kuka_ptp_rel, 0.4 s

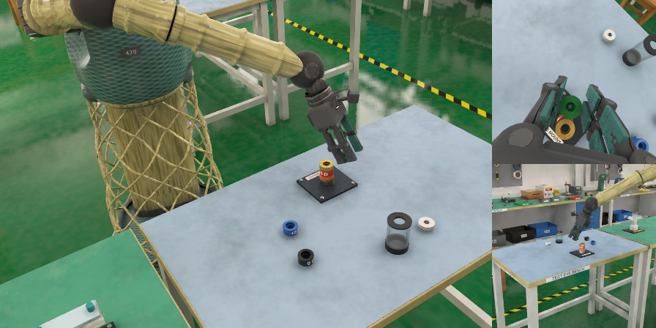R joints 109 -17 60 76 96 42 49, 711 464 118, 32 34 -89, 73 -69 0, 34. Torso joints 638. Base. Camera 1663 18 852, -79 16 -59, 26 96 -9

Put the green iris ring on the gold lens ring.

PTP_REL {A1 2.57, A2 1.75, A3 -1.56, A4 6.15, A5 -2.11, A6 -2.28, A7 4.92}
GRIP(25.0)
